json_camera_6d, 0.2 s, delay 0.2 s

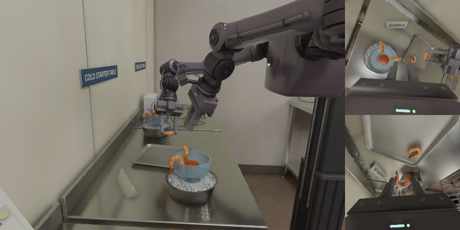R -16 64 916, -1 94 -33, 96 10 25, 45. L 54 27 726, -35 78 51, -19 -60 78, 26. Base. Camera 435, 2 -97 -25
{"right": {"position": [-0.016, 0.064, 0.916], "rotation": [-0.269, 0.318, 0.909, 0.963, 0.097, 0.251], "gripper": 0.045}, "left": {"position": [0.054, 0.027, 0.726], "rotation": [-0.917, -0.172, -0.359, -0.193, -0.597, 0.779], "gripper": 0.026}, "base": [0.000, 0.000, 0.000]}

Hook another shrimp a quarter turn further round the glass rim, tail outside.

{"right": {"position": [0.048, 0.015, 0.870], "rotation": [-0.433, 0.490, 0.757, 0.900, 0.199, 0.387], "gripper": 0.043}, "left": {"position": [0.083, -0.011, 0.756], "rotation": [-0.961, -0.115, -0.250, -0.067, -0.784, 0.617], "gripper": 0.026}, "base": [0.000, 0.000, 0.000]}
